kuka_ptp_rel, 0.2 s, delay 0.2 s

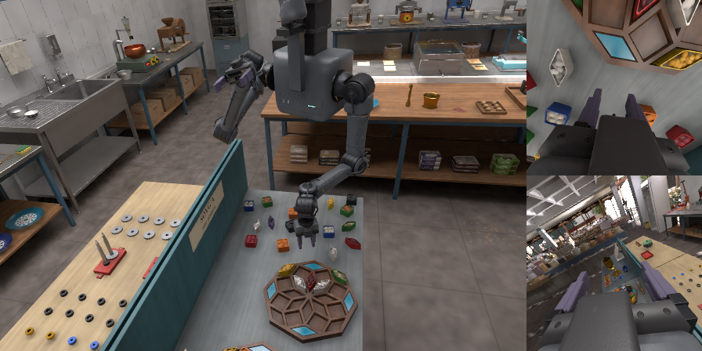R joints 55 1 -34 130 -2 -95 45, 502 -1 776, 95 30 -8, 27 -93 -26, 94. L joints -4 3 -14 96 40 -92 21, 395 217 76, 1 1 -100, 72 -70 0, 45. Torso joints 603. Base. Camera 1296 796 1143, -63 -55 -55, -61 79 -8

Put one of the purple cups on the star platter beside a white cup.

R: PTP_REL {A1 -0.03, A2 -0.02, A3 0.06, A4 0.01, A5 0.00, A6 0.00, A7 -0.09}
L: PTP_REL {A1 -5.47, A2 2.55, A3 -4.27, A4 5.24, A5 -0.54, A6 1.24, A7 -0.50}
